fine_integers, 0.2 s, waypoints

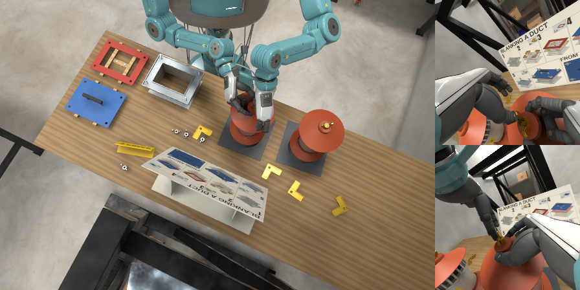R 520 127 262, 44 79 -42, 88 -48 3, 23, tips 16 21 124, 16 73 125, 6 45 63. L 571 144 286, 0 0 -100, -98 -18 0, 45, tips 10 -15 124, 24 -75 126, 7 -75 125. Base. Camera 940 11 1251, -28 0 -96, -2 100 1
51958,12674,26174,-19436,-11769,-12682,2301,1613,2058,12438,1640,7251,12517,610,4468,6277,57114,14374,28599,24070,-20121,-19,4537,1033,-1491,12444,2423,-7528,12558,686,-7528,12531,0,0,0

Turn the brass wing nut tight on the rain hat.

51942,12672,25719,-19430,-11917,-12559,792,1241,3694,12094,1738,5633,12161,612,4473,6273,57031,12586,28529,24180,-20746,-269,3934,1312,-2044,12450,2419,-7535,12556,682,-7453,12530,-15,-34,-6
